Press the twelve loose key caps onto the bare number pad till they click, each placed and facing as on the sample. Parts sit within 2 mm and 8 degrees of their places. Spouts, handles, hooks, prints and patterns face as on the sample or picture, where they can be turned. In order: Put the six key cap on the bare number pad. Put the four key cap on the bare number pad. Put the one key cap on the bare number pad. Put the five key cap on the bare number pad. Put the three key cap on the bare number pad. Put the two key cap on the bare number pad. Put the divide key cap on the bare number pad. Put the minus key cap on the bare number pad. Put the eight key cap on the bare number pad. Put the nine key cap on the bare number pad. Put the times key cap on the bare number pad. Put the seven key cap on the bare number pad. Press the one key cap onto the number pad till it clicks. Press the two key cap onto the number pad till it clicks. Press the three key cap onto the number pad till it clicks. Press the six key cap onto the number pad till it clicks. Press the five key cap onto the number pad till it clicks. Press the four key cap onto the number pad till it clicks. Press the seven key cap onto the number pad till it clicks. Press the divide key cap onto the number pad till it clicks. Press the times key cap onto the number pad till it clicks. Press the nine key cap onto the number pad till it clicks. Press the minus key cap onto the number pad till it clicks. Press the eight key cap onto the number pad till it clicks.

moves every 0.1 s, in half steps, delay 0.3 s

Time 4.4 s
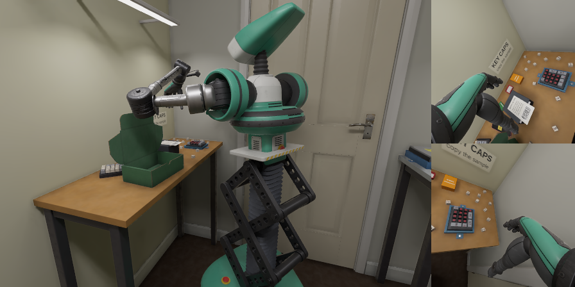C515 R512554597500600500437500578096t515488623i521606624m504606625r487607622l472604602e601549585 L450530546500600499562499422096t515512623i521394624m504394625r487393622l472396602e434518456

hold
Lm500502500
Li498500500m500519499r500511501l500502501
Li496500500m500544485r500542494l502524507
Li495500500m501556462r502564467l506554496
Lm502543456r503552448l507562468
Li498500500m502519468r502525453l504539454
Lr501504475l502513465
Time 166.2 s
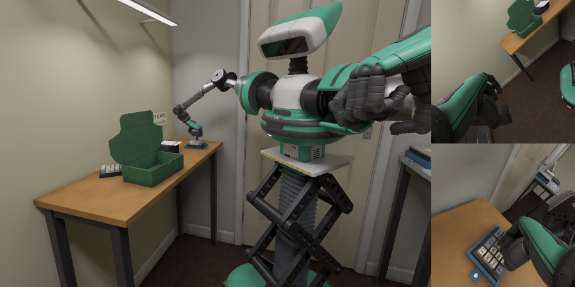C515 R473586593501599514600500499000t521544580i517547624m506544575r490540566l478538560e512496557 L555518315500600500591500459016t517475607i517431608m507457574r490460566l479461560e643502339

R500542503i500502501
Ri500502501
R495540504i499503501
hold
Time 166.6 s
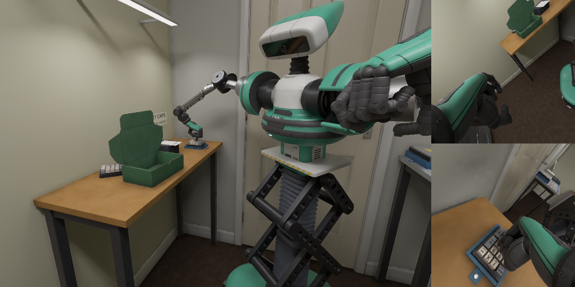C515 R474588593501599515600500499000t521543580i518544623m506544575r490540566l478538560e512499557 L556519314500600500591501459016t517475607i517431608m507457574r490460566l479461560e643502339

Ri499506502
Ri498508503
R493520504i498509503
R493492504i498509503
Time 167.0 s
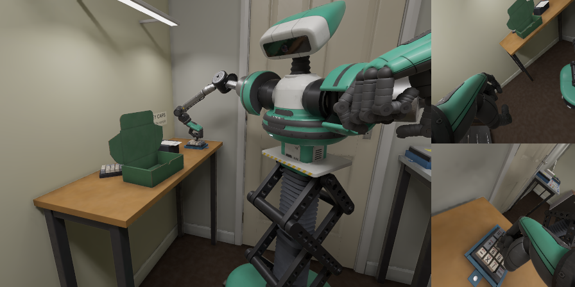C515 R474588593501599515600500498000t521544580i518543623m506544575r490540566l478538560e512498557 L556519314499600500591501459016t517475607i517431608m507457574r490460566l479461560e643502339

R490484490i498509503
R488486473
R492494468i500498499
R498502481i501495499
R501514494
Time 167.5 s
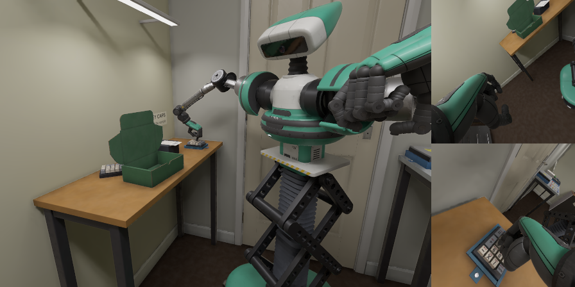C515 R472586592501599514600500499000t521544580i516553626m506544575r490540566l478538560e512495556 L554518316500600500591500459016t517475607i517431608m507457574r490460566l479461560e643502339

R500524503i500497499
R500530503i500499500
R498540501
R497544503
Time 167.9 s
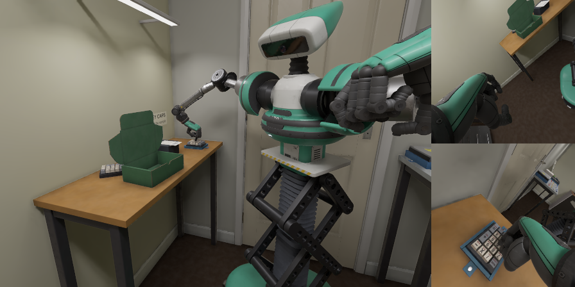C515 R472587588500599514600500499000t521544580i517548625m506544575r490540566l478538560e512496556 L555518315500600500591500459016t517475607i517431608m507457574r490460566l479461560e643502339

hold
R494522505
R493494504i499505502
R488484492i499506502
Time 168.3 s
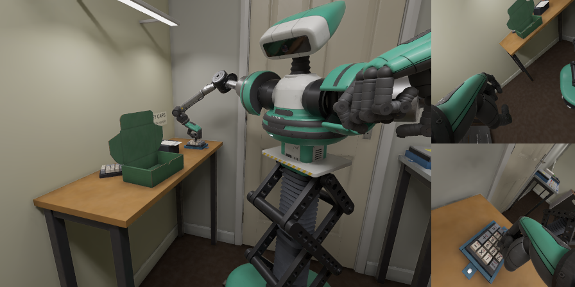C515 R473588588501599516600500498000t521544580i518544623m506544575r490540566l478538560e512498557 L556519314499600500591501459016t517475607i517431608m507457574r490460566l479461560e643502339

R488486473
R493494469i500501500
R498502481i500499500
R499514496
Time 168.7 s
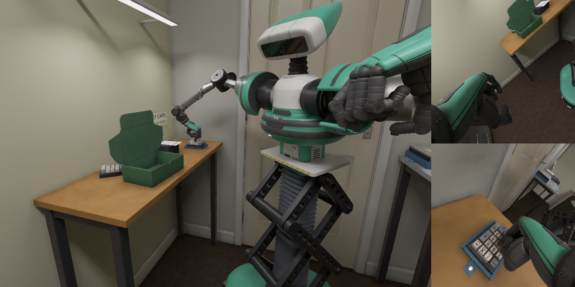C515 R470586587501599514600500499000t521544580i517548625m506544575r490540566l478538560e512495556 L554518316500600500591500459016t517475607i517431608m507457574r490460566l479461560e643502339

R500524503
R500530503
R498540501
R498544501
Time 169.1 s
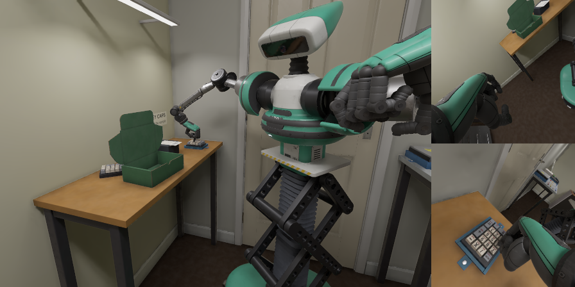C515 R470587584501599514600500499000t521544580i517547624m506544575r490540566l478538560e511497556 L555518315500600500591500459016t517475607i517431608m507457574r490460566l479461560e643502339

R495544504
R491508508499500498500
Ri499506502
Ri499506502
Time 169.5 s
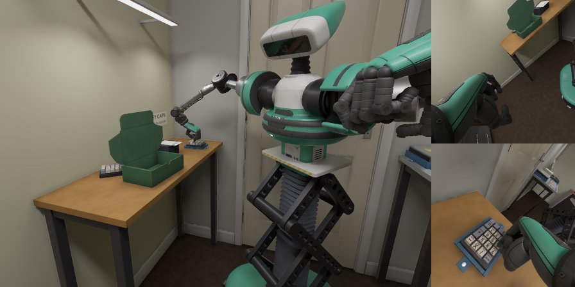C515 R471588584501599516600500499000t521544580i518543623m506544575r490540566l478538560e511498557 L557519314499600500591501459016t517475607i517431608m507457574r490460566l479461560e643502339

hold
hold
R500504503500500503500i500501501
R497498503i500501501
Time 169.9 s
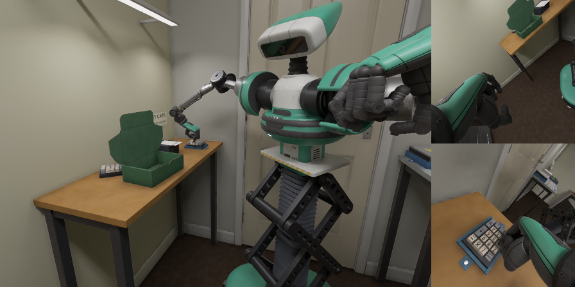C515 R470587584502599515600499499000t521544580i517548625m506544575r490540566l478538560e511497556 L555518315500600500591500459016t517475607i517431608m507457574r490460566l479461560e643502339

R482496507497500503500i500503501
R474498509i499503501
R479502509i500501500
R493510504i500499500
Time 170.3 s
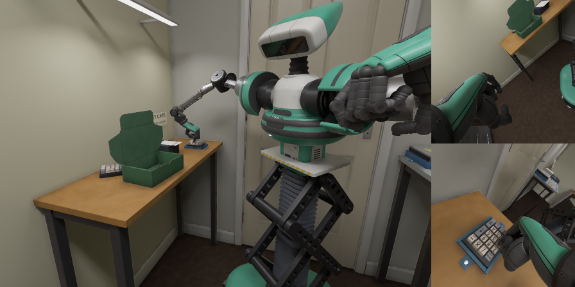C515 R469587584500599515600500499000t521544580i517548625m506544575r490540566l478538560e511497556 L555518316500600500591500459016t517475607i517431608m507457574r490460566l479461560e643502339

R498518501i500498500
R498528501i501494498
R497538503i500497499
R494546502i500498499
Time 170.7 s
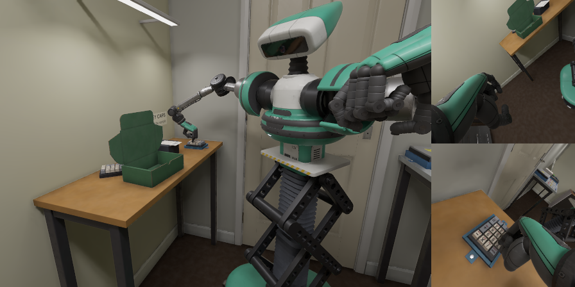C515 R466587585500599514600500498000t521544580i517551625m506544575r490540566l478538560e511503557 L555518315500600500591500459016t517475607i517431608m507457574r490460566l479461560e643502339

R493548504i500501500
R492508506499500498500i500501500
R491510508
R491514508
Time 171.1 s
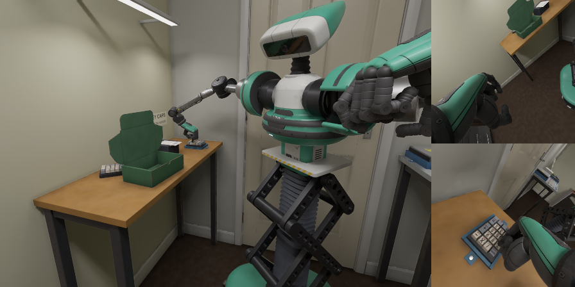C515 R467588585500599516600500498000t521544580i517547624m506544575r490540566l478538560e511507558 L557519314499600500591501459016t517475607i517431608m507457574r490460566l479461560e643502339

Ri500499500
hold
R495514504
R494506502500498503500i501496499
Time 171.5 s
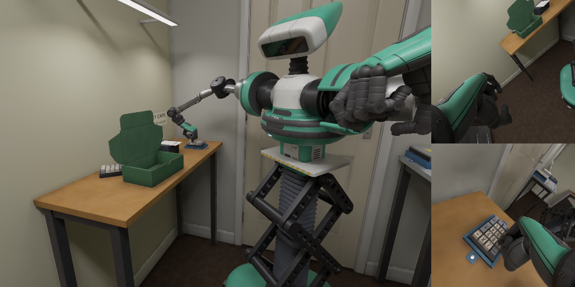C515 R466588586502599515600498498000t521544580i517551625m506544575r490540566l478538560e510505557 L555518315500600500591500459016t517475607i517431608m507457574r490460566l479461560e643502339

R495498504i501495498
R501496517498498504500i501494498
R507498531
R507502533i501494498
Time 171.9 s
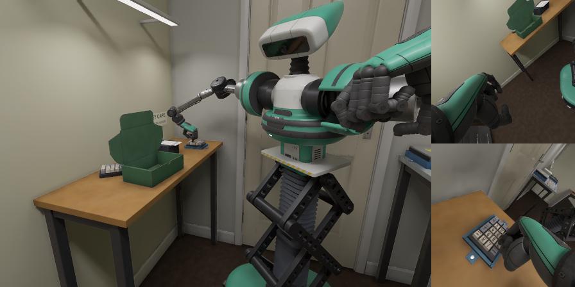C515 R466588586501599515600499498000t521544580i517551626m506544575r490540566l478538560e510503557 L555518315500600500591500459016t517475607i517431608m507457574r490460566l479461560e643502339

R504510520i501494498
R502520512500498500500i501496499
R501530507
R502536509500500500500
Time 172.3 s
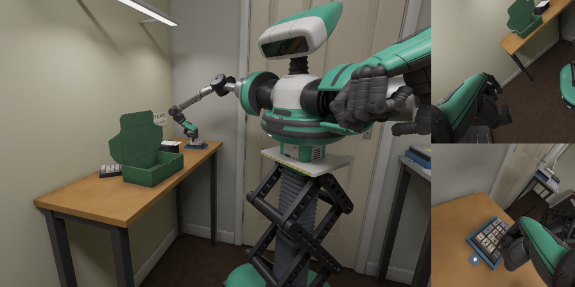C515 R467587589499599514600501499000t521544580i518546624m506544575r490540566l478538560e511502557 L555518315500600500591500459016t517475607i517431608m507457574r490460566l479461560e643502339

R502546509i499506502
R502548512i498508503
Ri498511504
R505520512i498511504
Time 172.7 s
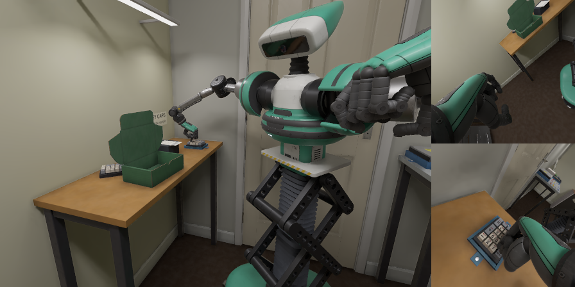C515 R466589589498599514600502499000t521543581i519539621m506544575r490540566l478538560e511507558 L556519314500600500591500459016t517475607i517431608m507457574r490460566l479461560e643502339

R505492512i497513505
R510486525i497513505
R519488539i498512504
R520500530i498509503
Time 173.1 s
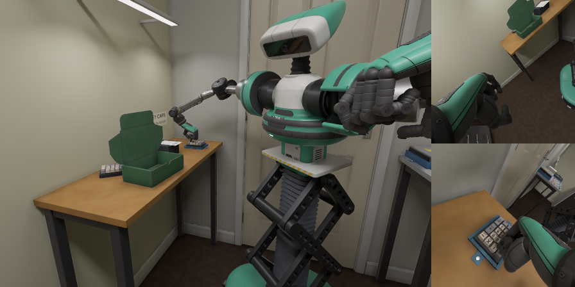C515 R466589589498599515600502499000t521542581i519539621m506544575r490540566l478538560e511504557 L556519314500600500591500459016t517475607i517431608m507457574r490460566l479461560e643502339

R513506513i498508503
R504516502
R500526500
R503534500i498512504
